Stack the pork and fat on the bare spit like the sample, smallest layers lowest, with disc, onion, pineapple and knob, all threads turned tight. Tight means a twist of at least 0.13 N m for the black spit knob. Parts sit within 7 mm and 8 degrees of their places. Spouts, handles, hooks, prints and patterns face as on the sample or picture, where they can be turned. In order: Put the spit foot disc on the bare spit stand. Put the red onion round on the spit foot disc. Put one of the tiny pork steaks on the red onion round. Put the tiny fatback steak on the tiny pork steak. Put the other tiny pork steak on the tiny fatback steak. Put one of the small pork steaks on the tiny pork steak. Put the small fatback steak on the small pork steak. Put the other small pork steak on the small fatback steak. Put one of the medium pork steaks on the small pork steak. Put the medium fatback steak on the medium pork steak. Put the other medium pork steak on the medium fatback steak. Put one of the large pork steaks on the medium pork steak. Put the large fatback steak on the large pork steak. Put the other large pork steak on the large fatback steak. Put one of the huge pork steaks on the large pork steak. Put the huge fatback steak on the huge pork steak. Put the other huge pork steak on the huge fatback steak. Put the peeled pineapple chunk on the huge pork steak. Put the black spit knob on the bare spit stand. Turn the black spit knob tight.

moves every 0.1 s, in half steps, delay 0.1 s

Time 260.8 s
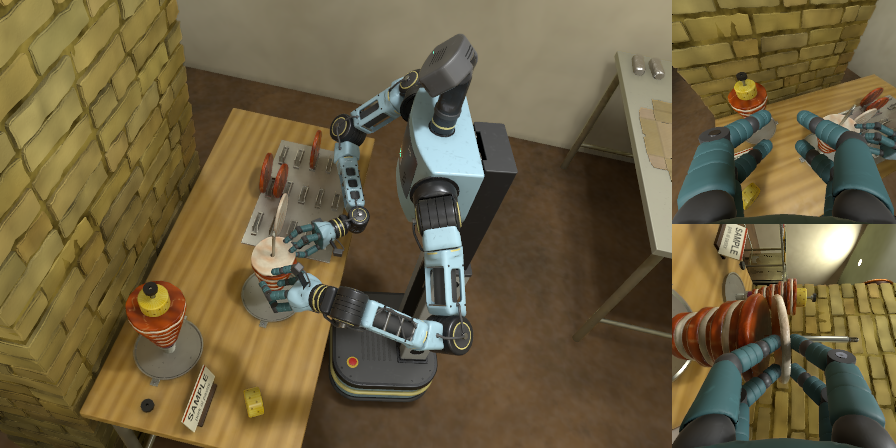C551 R502824482412506452495400497005t518490631i519512632m481512632r481490630e542799581 L494771417427548549556500583026t519521631i519479631m481479631r481521631e597786400

hold
hold
hold
hold
hold
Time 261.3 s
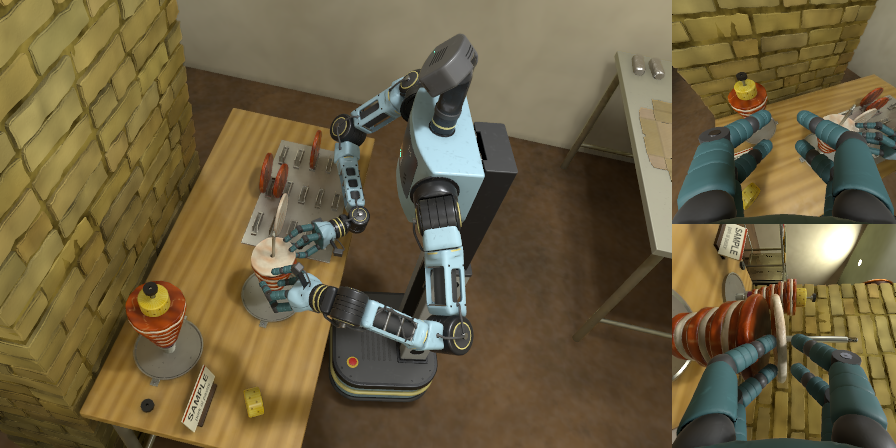C551 R502823482412506452495400497014t518485631i519515632m481515632r481485630e542799581 L494771417427548549556500583026t519521631i519479631m481479631r481521631e597786400

hold
hold
R500500503
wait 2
R507500505
R516498509
R533496519
R548492529503500500500t500498500i500503500m500503500r500497500
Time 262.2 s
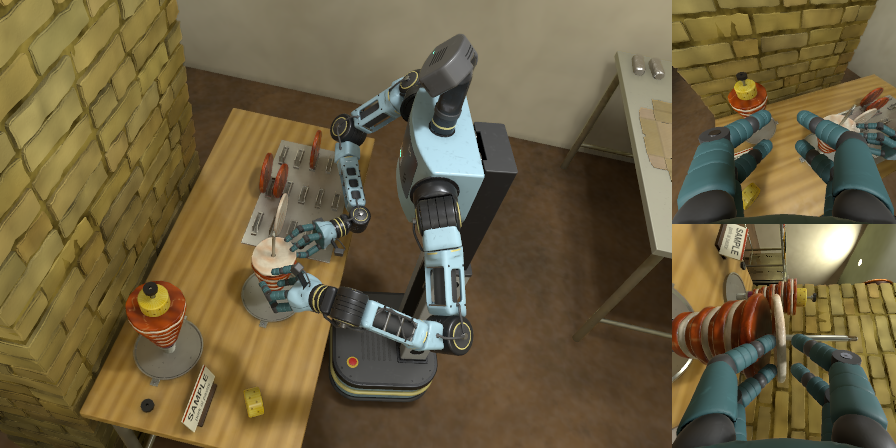C551 R503824482412506452495400497015t518484631i519516632m481515632r481484630e543799582 L493771417427548549556500583026t519521631i519479631m481479631r481521631e597786400

R548486539516500499500t500497500r500496500
R535478547530498499500t500497500e491482540 L505498503
R515468555550496499500r500499500e475462549
R499462563564494499500i500501499e465446553
R485458573577488498500e457430560
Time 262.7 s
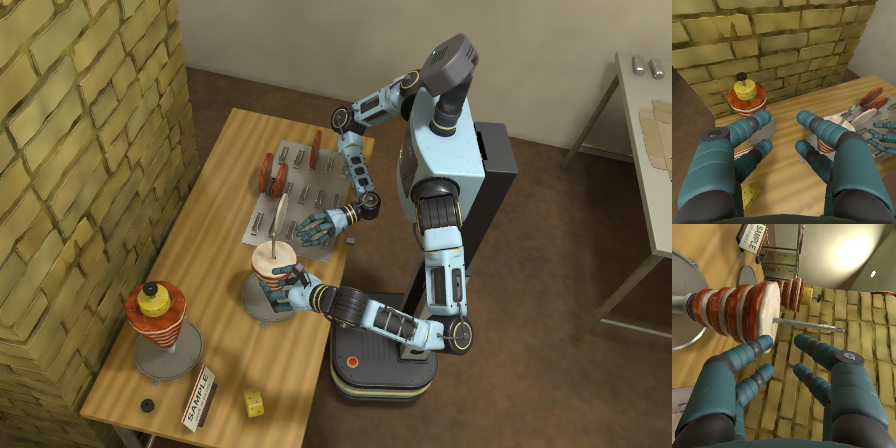C551 R511820491413516453494403477021t518481631i519518632m481518632r481481631e542797589 L494771418427548549556500583026t519521631i519479631m481479631r481521631e598786400

R477456581584484496500e455414564
R471458590587478495500e459398572
R468462597586472492500e472386578
R465470605585468491500e487380584
R465478612583464490500e503374586
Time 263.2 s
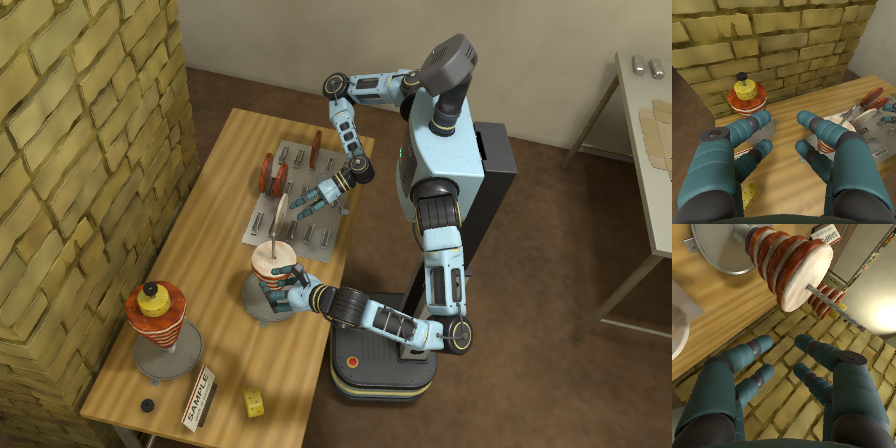C551 R504812512422550461501439421022t518481631i519519631m481518632r481481631e534773608 L494771417427548549556500583026t519521631i519479631m481479631r481521631e598786400

R464488619581458489500
R467496623579454485500
R470508628576452483500
R472518630570448481500
R475530629567444479500
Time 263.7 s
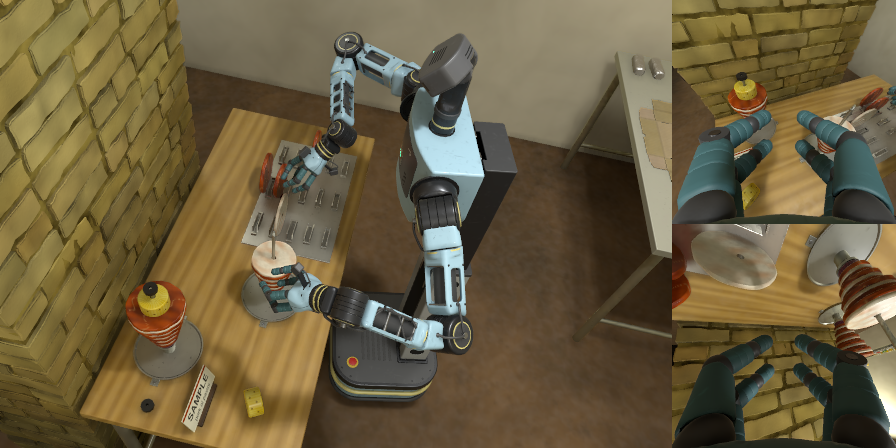C551 R498812536438573473526486404022t518481631i519519631m481518632r481481631e540754623 L494771418427548549556500583026t519521631i519479631m481479631r481521631e598786400

R476540628563440476500
R477550623560438474500e531464522
R477558619556436473500
R479564610550436471500
R482568602545436471500
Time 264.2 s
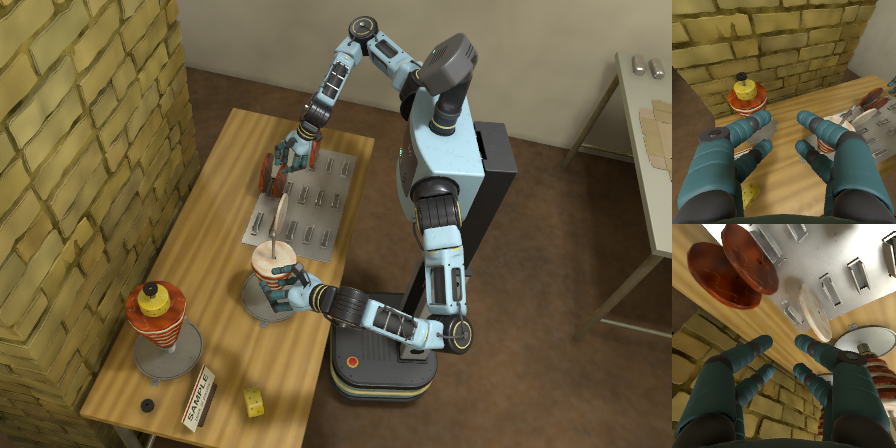C551 R493823562462592487566517427022t518481631i519519631m481518632r481481631e549745631 L494771418427548549556500583026t519521631i519479631m481479631r481521631e598786400

R484568589538440471500e479514485
R487564577532444472500
R490556562526454477500
R492544546518462481500
R495528528513478489500
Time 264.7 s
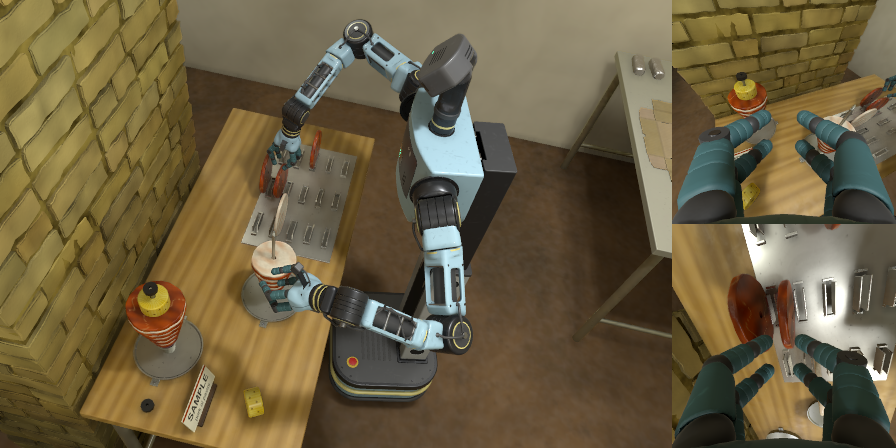C551 R490837580485599500593515465022t518481631i519519631m481518632r481481631e546746629 L494771418427548549556500583026t519521631i519479631m481479631r481521631e597786400

hold
R502502504503498500500
hold
hold
hold
hold
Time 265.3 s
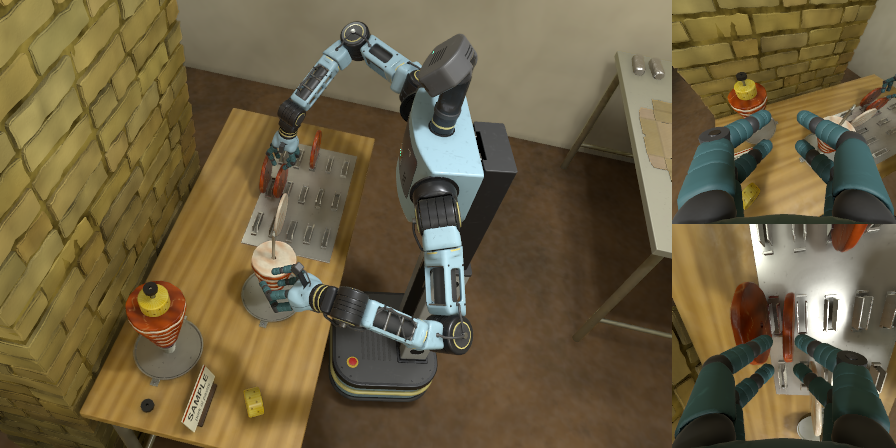C551 R490840582488599503595512472022t518481631i519519631m481518632r481481631e544747627 L494771418427548549556500583026t519521631i519479631m481479631r481521631e598786400

R502504501
R500512500500498500500
R503526500
R503538500
R503544500
R502544501500500500500
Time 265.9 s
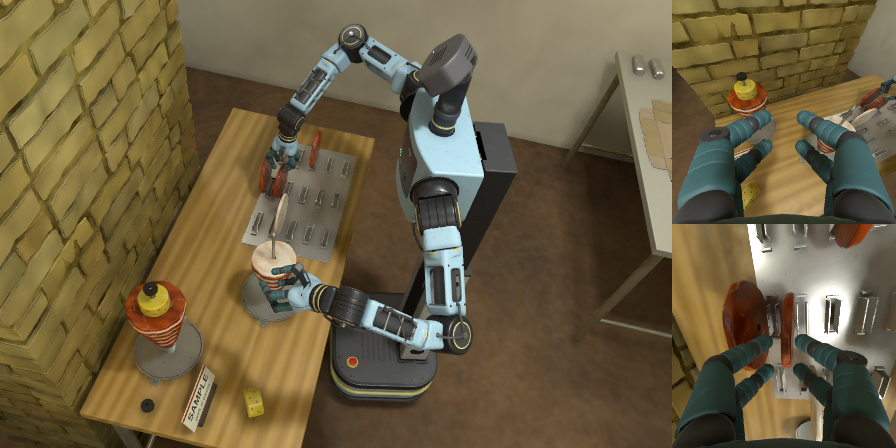C551 R489846582488599503595512473022t518481631i519519631m481518632r481481631e542750625 L494771418427548549556500583026t519521631i519479631m481479631r481521631e597786400

R502536501e495524494
R502526501e498522496
Re500518497
R502504501
hold
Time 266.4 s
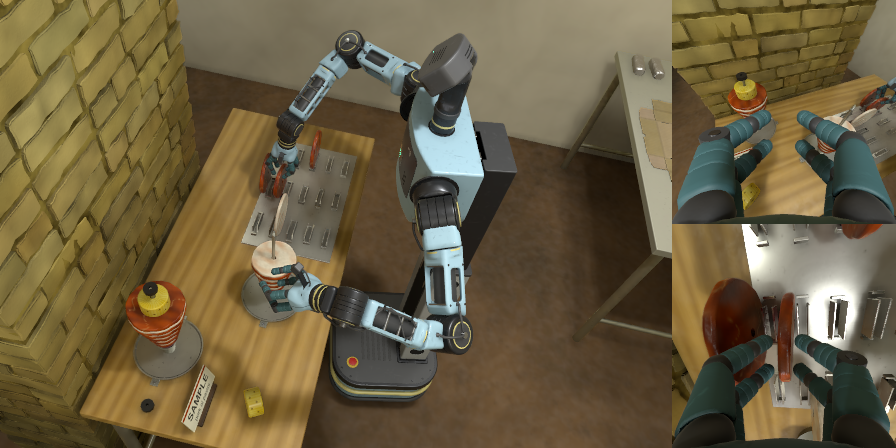C551 R489851582489599503596512473022t518481631i519519631m481518632r481481631e541754624 L494771418427548549556500583026t519521631i519479631m481479631r481521631e598786400

Rt500504500i500496500m500494499r500504500
hold
Rt500504500i500496500m500494499
Rt500504500i500496500m500495500r500504500
Rt500504500i500496500m500495500
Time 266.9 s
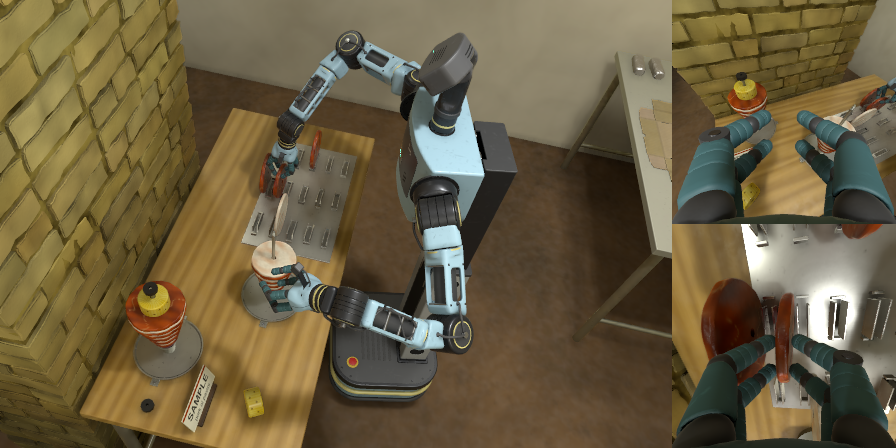C551 R489851582489599503596512473013t518485631i519515631m481513631r481485631e542754625 L494771418427548549556500583026t519521631i519479631m481479631r481521631e598786400

Rt500505500i500496500m500501500r500504500
Rt500502499i500497499m500496498r500503499
Rt500507497i500488495m500486494r500512495
Rt500512493i500479489m500477488r500520490
Rt500514493i500477488m500476487r500522489
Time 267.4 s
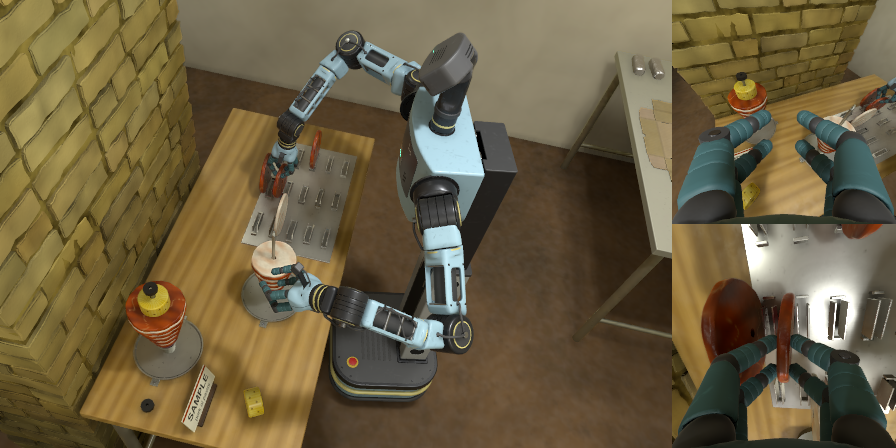C551 R489851582489599503596512473008t518488631i519512631m481511631r481487630e542754625 L494771418427548549556500583026t519521631i519479631m481479631r481521631e598786400

Rm500477488
R502492501i500479489
R502484501
R502470501498500496500
R502456501497500493500
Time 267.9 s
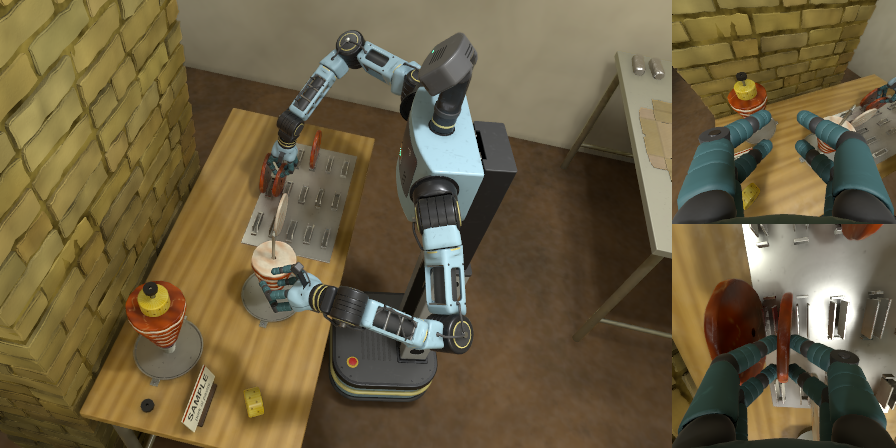C551 R489849582489599503596511473006t518489630i519512630m481510630r481488630e542753625 L494771418427548549556500583026t519521631i519479631m481479631r481521631e598786400

R502438501496500488500
R500430500496500485500
R500432500496500485500
R500444500496500488500
R501462498
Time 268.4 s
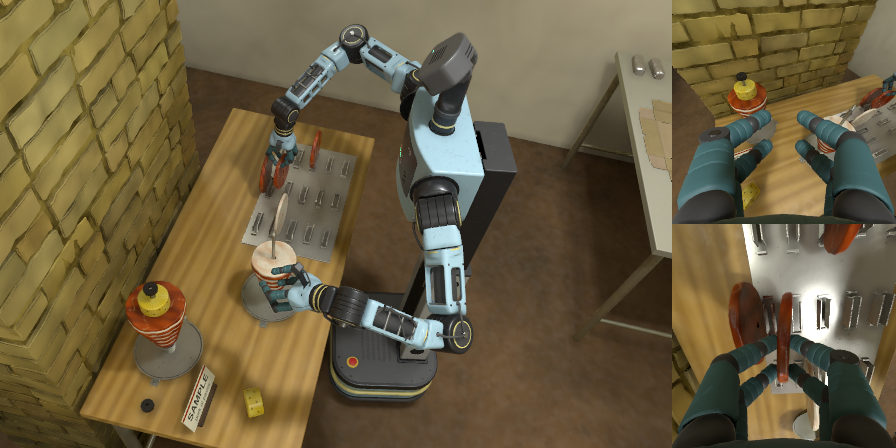C551 R489838582498600501596502473006t518489630i519512630m481510630r481488630e543749627 L494771418427548549556500583026t519521631i519479631m481479631r481521631e598786400

R503482500
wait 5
R503498500
hold
hold
R504484488497508505500
R504468473493518510500
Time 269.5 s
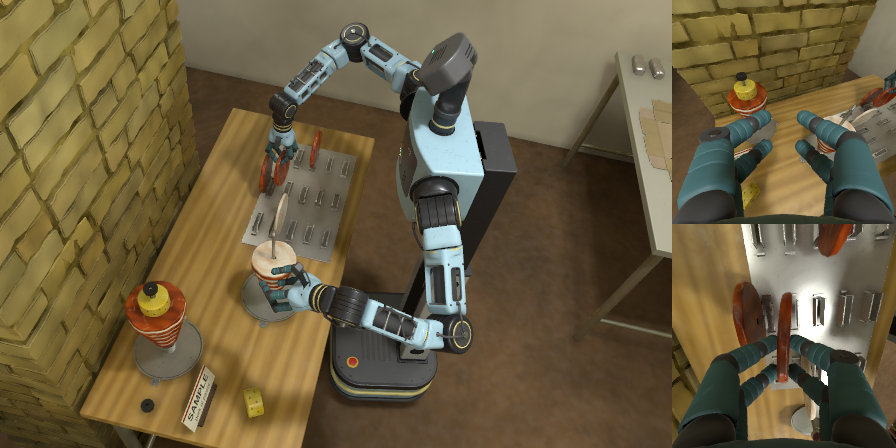C551 R489835582500600500596500473006t518489630i519512630m481510630r481488630e544748627 L494771418427548549556500583026t519521631i519479631m481479631r481521631e598786400

R504450453488530516500
R506438440485540521500e515480510
R505428427477548525500e516478512
R505418417473554528500
R505412410465560529500
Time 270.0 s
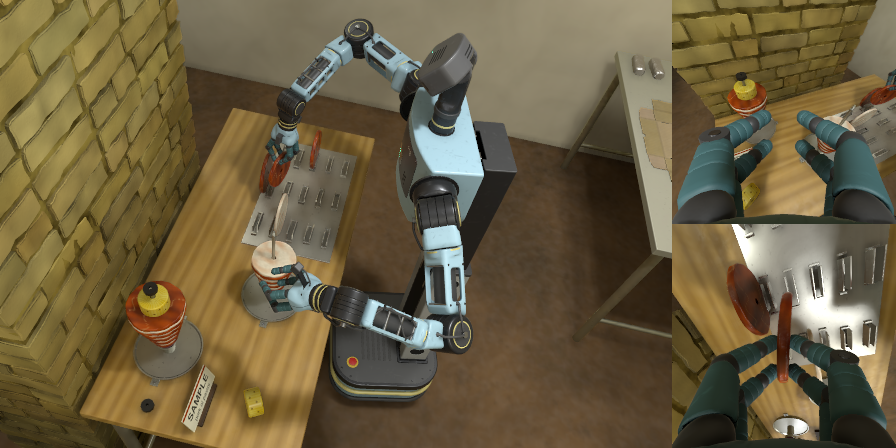C551 R489825572487599493587508451006t518489630i519512630m481510631r481488630e546745629 L494771418427548549556500583026t519521631i519479631m481479631r481521631e598786400

R507408404460564528500
R507408400453566528500
R508410398447566526500
R508412395443564526500
R511416395437562524500
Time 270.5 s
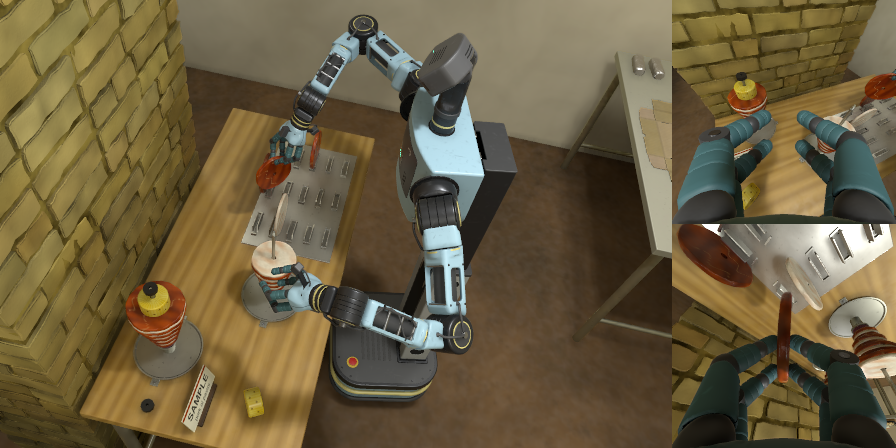C551 R489806551459589478553504416006t518489630i519512630m481510631r481488630e548743630 L494771418427548549556500583026t519521631i519479631m481479631r481521631e598786400

R513420392433558521500e462504468
R514424390430554519500
R516430391426550518500
R517438392422546516500
R521450395418542515500t500512495r500521489
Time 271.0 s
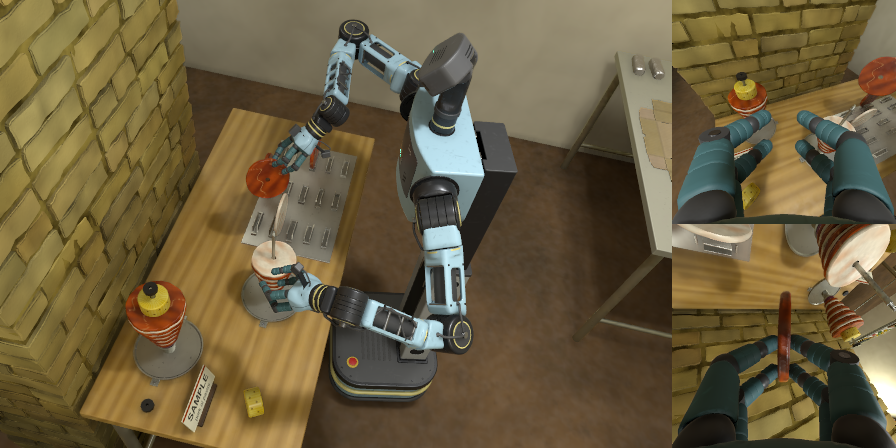C551 R491788527434566464516465407006t518489629i519512630m481511631r481488630e539744622 L494771418427548549556500583026t519521631i519479631m481479631r481521631e598786400

R524460394416538514500e442574415
R527474396413532512500e453590408
R529486400413528512500e465600401
R533504405414522510500e481608406
R534520411420516509500t500511496m500476487e497608407
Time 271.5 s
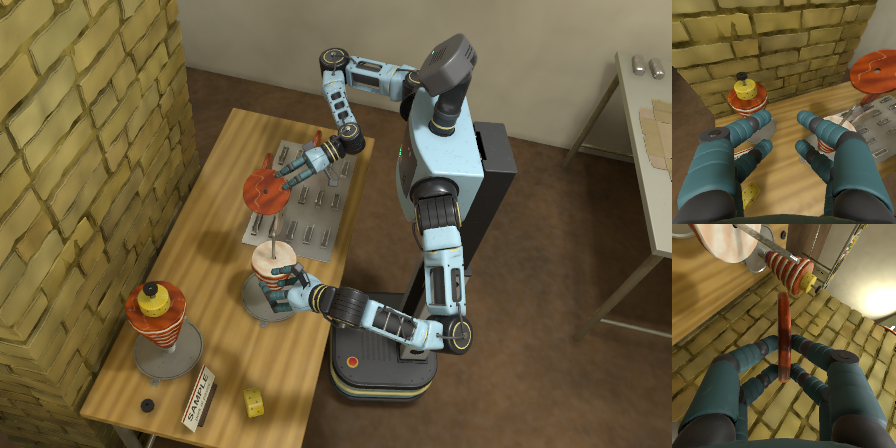C551 R495780504417533455499418442006t518489629i519512630m481511631r481488630e527760604 L494771417427548549556500583026t519521631i519479631m481479631r481521631e598786400

R532534420430510509500e510600416
R532542427441506507500i500477488m500475486e519588425
R529548442457502506500e522570437
R525548454469500505500e520554451
R517540476483500503500e514534470
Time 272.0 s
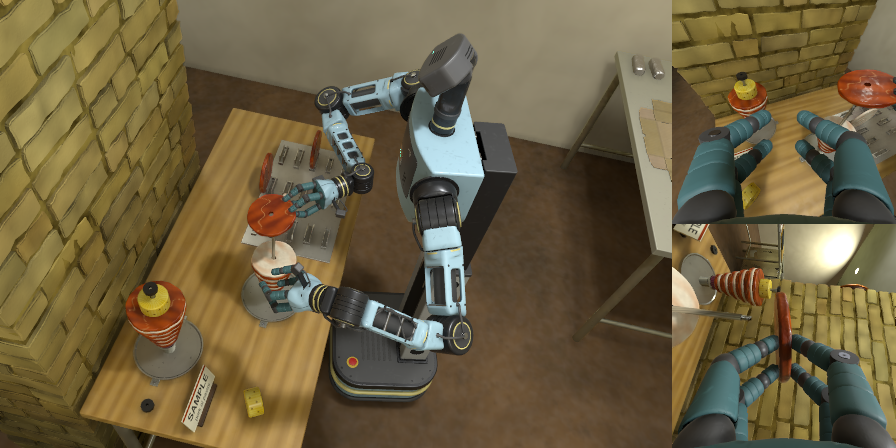C551 R501785486412505452500401489006t518489629i519512631m481511631r481489629e529780586 L494771417427548549556500583026t519521631i519479631m481479631r481521631e598786400

R510526490
R504514501
hold
hold
R503498502499500502500
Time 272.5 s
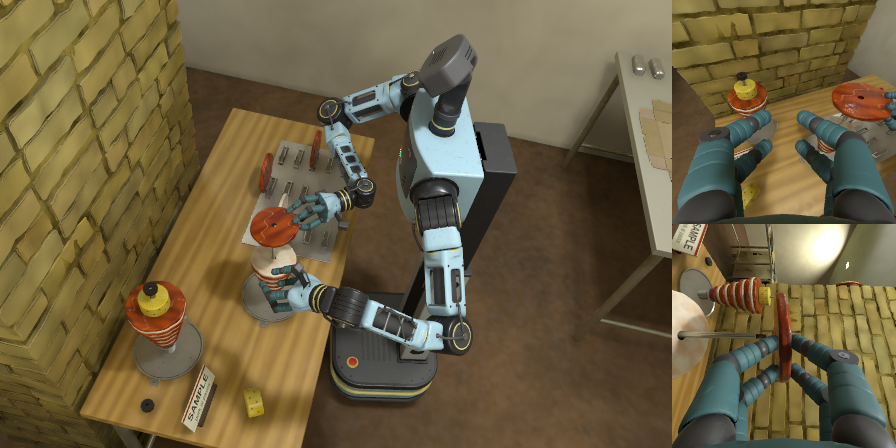C551 R502791482412501452501400496006t518489629i519512631m481511631r481489629e531785582 L494771418427548549556500583026t519521631i519479631m481479631r481521631e597786400

hold
hold
R503500502497500505500i500477487r500519491
R502504501493500510500
R502508501490500515500
R502514501487500518500
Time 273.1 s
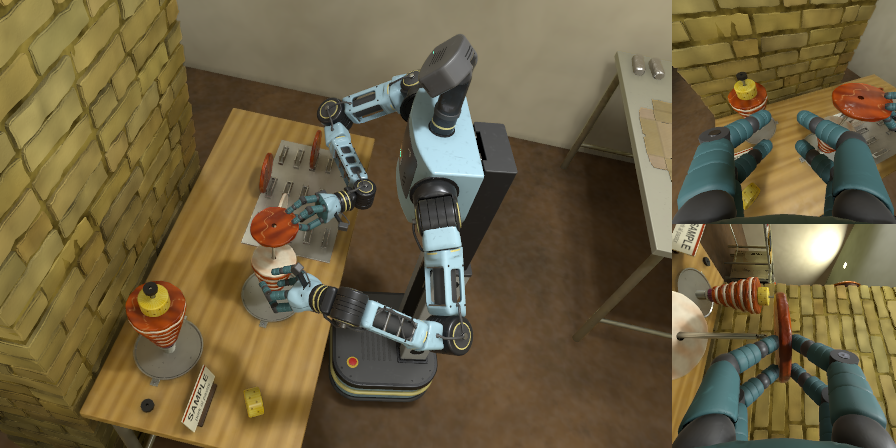C551 R502791482412497452504400499006t518489629i519512631m481511631r481489629e531786582 L494771417427548549556500583026t519521631i519479631m481479631r481521631e598786400

R503516500488498516500
R503520500494498513500
R503524502
R502532504
R502544504e509510491
